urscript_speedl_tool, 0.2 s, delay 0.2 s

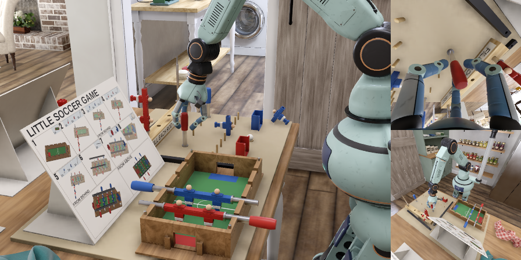R -42 568 1409, -24 97 8, -92 -26 29, 35, tips 0 -25 146, 22 13 146, -22 13 146. Base. Camera 661, -1 39 92, 100 2 0

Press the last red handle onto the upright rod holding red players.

speedl(in_tool([0.000, 0.000, 0.000, 0.00, 0.00, 0.00]), a=5)
rq_move(217)
set_thumb([0.000, 0.015, 0.000])
set_index([-0.016, -0.014, 0.000])
set_middle([0.014, -0.008, 0.000])
set_base([0.000, 0.000, 0.00])
